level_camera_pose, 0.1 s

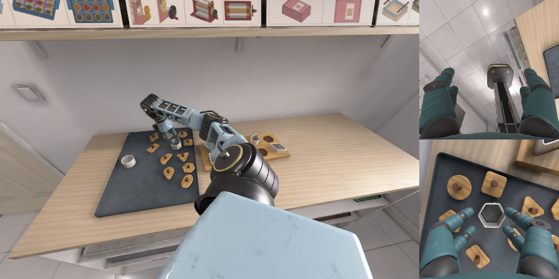R -199 505 577, 24 96 12, 45 0 -89, 49, tips 18 -33 131, 19 33 131, -19 33 131, -19 -33 131. L -526 266 -98, 0 100 0, 34 0 94, 112, tips 19 66 131, 19 -66 131, -19 -66 131, -19 66 131. Base. Head -70 42. Camera 578, 0 67 74, 100 0 0
R450626394524596512545500411049t500500500i500500500m500500500r500500500 L368566226500600500534500594112t500500500i500500500m500500500r500500500 B500500500 E500500

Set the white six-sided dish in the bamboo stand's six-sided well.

R450627394524596512545500411051t500499500i500502501m500502501r500499500 L368567225
